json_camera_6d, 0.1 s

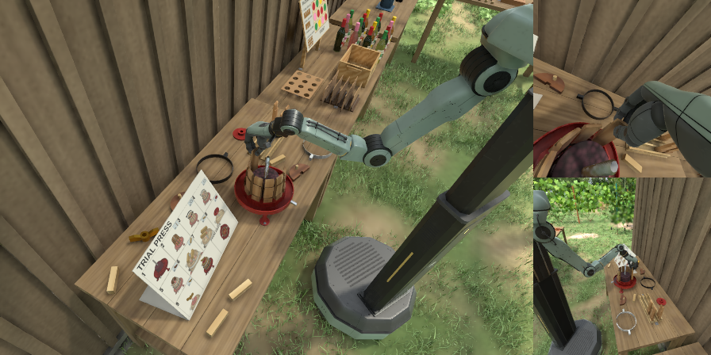R -46 -108 1308, -13 62 78, -71 -60 37, 5, tips 20 45 148, 31 68 150, 8 68 149, -14 51 67. Base. Camera 1158, 8 -65 -75
{"arm": {"position": [-0.046, -0.108, 1.308], "rotation": [-0.694, 0.503, -0.514, -0.708, -0.603, 0.366], "gripper": 0.005, "thumb": [0.020, 0.045, 0.148], "index": [0.031, 0.068, 0.150], "middle": [0.008, 0.068, 0.149], "ring": [-0.014, 0.051, 0.067]}, "base": [0.000, 0.000, 0.000]}

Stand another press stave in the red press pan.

{"arm": {"position": [-0.048, -0.101, 1.308], "rotation": [-0.696, 0.500, -0.515, -0.707, -0.604, 0.369], "gripper": 0.000, "thumb": [0.022, 0.066, 0.140], "index": [0.029, 0.057, 0.146], "middle": [0.007, 0.059, 0.145], "ring": [-0.014, 0.051, 0.068]}, "base": [0.000, 0.000, 0.000]}
